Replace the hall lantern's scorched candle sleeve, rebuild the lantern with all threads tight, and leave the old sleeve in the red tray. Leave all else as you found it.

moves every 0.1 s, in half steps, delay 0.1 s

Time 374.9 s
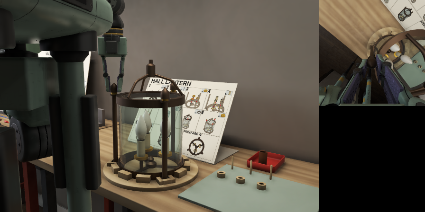C511 R467527475500600500600500495023e386505473

R502500501500610500500e502500501
R502500501500612500500e502500501
R502500501500612500500e509514516
R502500499500610500500e511516518
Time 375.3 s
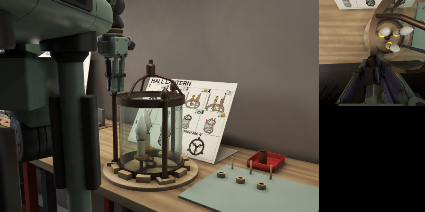C511 R467527475500600500568500427023e386507475

R502500499500612500500e507508510
R502500499500610500500e502500501
R502500499500612500500e502500501
R504500499500612500500e502500501
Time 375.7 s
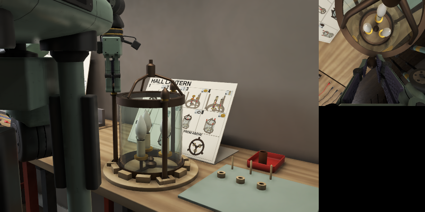C511 R467527475500600500496500400023e388510477

R504500499500612500500e502498499
R502500499500614500500e502498499
R502500499500610500500e500500500
R501500498500610500500e502498499
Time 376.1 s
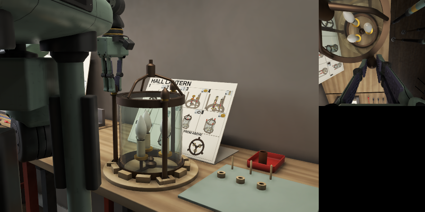C511 R467527475500600500427500432023e388510477

R501500498500612500500e502498499
R501500498500606500500e502498499
R501500498500596500500e502500501
R501500498500584500500e502500501
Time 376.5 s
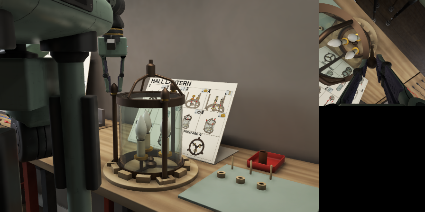C511 R467527475500600500400500501023e388510477

R501500498500576500500e502498499
R501500498500568500500e500500500
R500500500498558501500e502500501
R500500500499548502500e503500503
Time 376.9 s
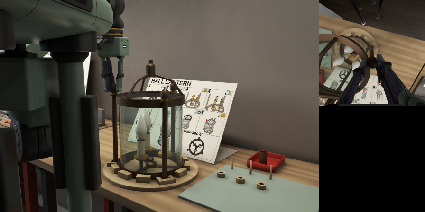C511 R467527475501600500412500548023e388510477

R500500500501536502500e502498501
R500500500502522501500
hold
R500500500500504500500
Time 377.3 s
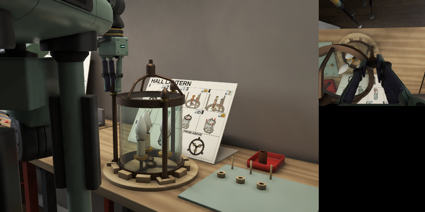C511 R467527475500600500424500565023e388510477

hold
hold
hold
hold
R500500500501502502513
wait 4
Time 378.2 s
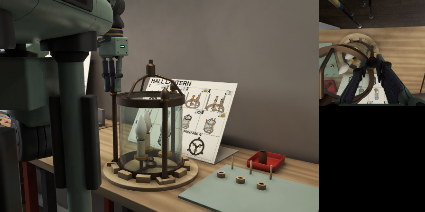C511 R467527475500600500425500566023e388510478

hold
hold
hold
hold
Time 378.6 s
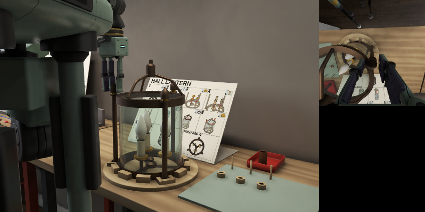C511 R467527475500600500425500566036e388510478

hold
R502476499500500500534e499474484
R501454502e500456471
R499450504500494500500e499454469
R498464515500486500500e498464473
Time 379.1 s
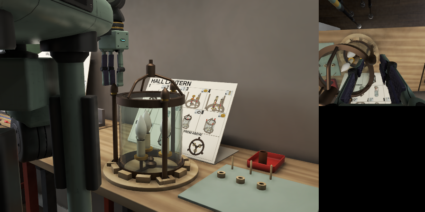C511 R467521475500600500425500566044e388505475

R493472546500468500500e497468474
R483474576500450500500e494474473
R462486590500438500500e483484472
R441498590500434500500e472492469
